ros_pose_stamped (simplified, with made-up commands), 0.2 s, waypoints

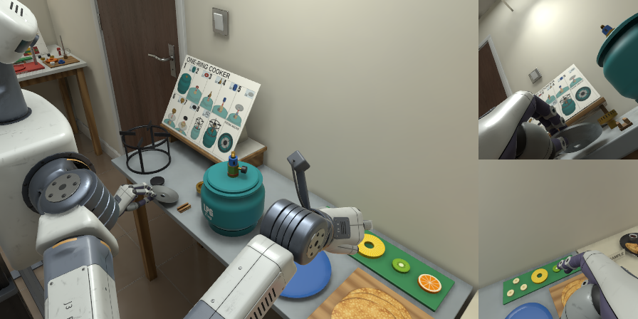R 422 -483 339, 45 54 -71, 77 -64 0, 96, tips 15 -12 123, 24 104 125, 6 106 126, -10 40 66, -21 39 60. L 382 145 41, 93 0 -38, -38 0 -93, 0, tips 15 -40 124, 24 -54 125, 6 -55 126, -10 -42 58, -22 -41 52. Base. Camera -55 -733 820, 58 60 -56, 73 -69 2
right_pose: {position: {x: 0.4221, y: -0.4829, z: 0.3390}, orientation: {x: -0.838, y: -0.392, z: -0.345, w: 0.159}}
right_gripper: {position: 0.0960}
right_thumb: {thumb_x: 0.0147, thumb_y: -0.0119, thumb_z: 0.1229}
right_index: {index_x: 0.0236, index_y: 0.1039, index_z: 0.1249}
right_middle: {middle_x: 0.0059, middle_y: 0.1061, middle_z: 0.1255}
right_ring: {ring_x: -0.0096, ring_y: 0.0399, ring_z: 0.0661}
right_little: {little_x: -0.0210, little_y: 0.0389, little_z: 0.0599}
left_pose: {position: {x: 0.3819, y: 0.1447, z: 0.0409}, orientation: {x: -0.585, y: 0.588, z: -0.396, w: 0.395}}
left_gripper: {position: 0.0000}
left_thumb: {thumb_x: 0.0145, thumb_y: -0.0399, thumb_z: 0.1245}
left_index: {index_x: 0.0237, index_y: -0.0540, index_z: 0.1254}
left_middle: {middle_x: 0.0058, middle_y: -0.0554, middle_z: 0.1255}
left_ring: {ring_x: -0.0101, ring_y: -0.0418, ring_z: 0.0576}
left_little: {little_x: -0.0218, little_y: -0.0415, little_z: 0.0520}
base: {forward: 0.0000, left: 0.0000, turn_left: 0.000}

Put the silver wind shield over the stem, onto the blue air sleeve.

right_pose: {position: {x: 0.4220, y: -0.4830, z: 0.3390}, orientation: {x: -0.838, y: -0.392, z: -0.346, w: 0.159}}
right_thumb: {thumb_x: 0.0147, thumb_y: -0.0120, thumb_z: 0.1229}
right_index: {index_x: 0.0237, index_y: 0.1055, index_z: 0.1243}
right_middle: {middle_x: 0.0064, middle_y: 0.1069, middle_z: 0.1259}
right_ring: {ring_x: -0.0096, ring_y: 0.0398, ring_z: 0.0660}
right_little: {little_x: -0.0208, little_y: 0.0388, little_z: 0.0599}
left_pose: {position: {x: 0.3852, y: 0.1368, z: 0.1010}, orientation: {x: -0.584, y: 0.587, z: -0.397, w: 0.395}}
left_thumb: {thumb_x: 0.0159, thumb_y: -0.0486, thumb_z: 0.1212}
left_index: {index_x: 0.0226, index_y: -0.0491, index_z: 0.1236}
left_middle: {middle_x: 0.0057, middle_y: -0.0514, middle_z: 0.1232}
left_ring: {ring_x: -0.0102, ring_y: -0.0420, ring_z: 0.0574}
left_little: {little_x: -0.0214, little_y: -0.0415, little_z: 0.0519}
base: {forward: 0.0000, left: 0.0001, turn_left: 0.000}
